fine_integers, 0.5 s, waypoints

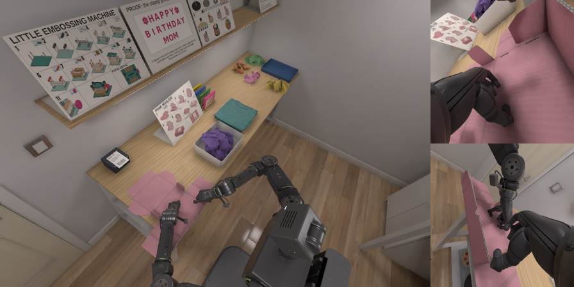R 460 -79 91, 18 4 -98, 69 71 15, 28, tips 13 11 91, 13 67 92, 6 37 63, -8 34 56, -18 33 50. L 557 16 0, 0 0 -100, -50 86 0, 25, tips 12 -13 90, 13 -66 90, 6 -37 61, -8 -34 55, -18 -33 49. Base. Camera 246 322 1169, 28 -57 -77, -82 -56 12
46004,-7931,9089,11386,27635,1542,2850,1252,1093,9068,1335,6729,9155,554,3677,6278,-822,3379,5598,-1828,3304,4982,55686,1581,-14,-8213,30317,33,2548,1218,-1321,9002,1331,-6591,9016,554,-3666,6097,-828,-3417,5496,-1757,-3295,4928,0,0,0

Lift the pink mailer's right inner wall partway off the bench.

47298,-19706,8085,10143,30440,4457,2849,1316,1146,9057,1333,6739,9158,555,3677,6286,-851,3384,5547,-1816,3304,4976,55651,1541,-797,-8212,30347,-1,2752,1324,-1188,9055,1272,-6725,9098,556,-3671,6039,-832,-3420,5514,-1809,-3294,4839,-9,2,3
